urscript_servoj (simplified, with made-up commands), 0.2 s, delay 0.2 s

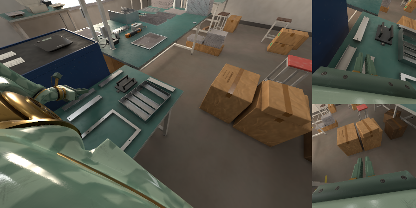R joints 41 68 -41 131 48 -87 -87, 527 -336 228, 80 -13 -58, -16 -99 0, 9. L joints 14 106 -84 93 -80 -49 30, 292 667 91, 80 11 -59, 14 -99 0, 9. Torso joints 295. Base. Head 35 52. Camera 145 43 573, 50 35 -79, 57 -82 0
right: servoj([0.7222, 1.1827, -0.7108, 2.2915, 0.8414, -1.5142, -1.5249])
right: rq_move(234)
left: servoj([0.2432, 1.8554, -1.4712, 1.6242, -1.4011, -0.8607, 0.5303])
left: rq_move(234)
set_torso([0.295])
set_base([0.000, 0.000, 0.0000])
set_head([0.6101, 0.9072])

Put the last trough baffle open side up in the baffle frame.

right: servoj([0.7224, 1.1823, -0.7110, 2.2912, 0.8412, -1.5153, -1.5244])
right: rq_move(233)
left: servoj([0.1738, 1.6632, -1.5568, 1.1176, -1.6559, -1.1891, 0.9887])
left: rq_move(233)
set_base([0.000, 0.000, -0.0003])
